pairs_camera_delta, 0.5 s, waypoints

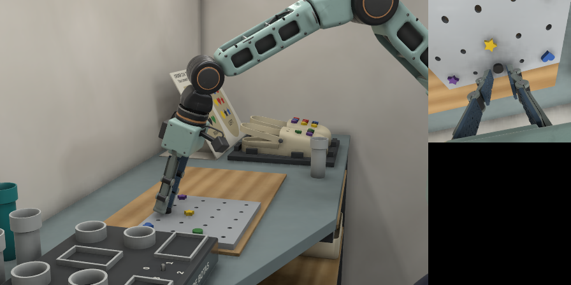R -102 122 1101, -30 91 29, -29 20 -94, 29. Base. Camera 401, 0 -98 -21

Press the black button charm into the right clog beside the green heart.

position x=+0 y=+2 z=+0 rotation rx=+0.0 ry=+0.0 rz=+0.1 grip=-20
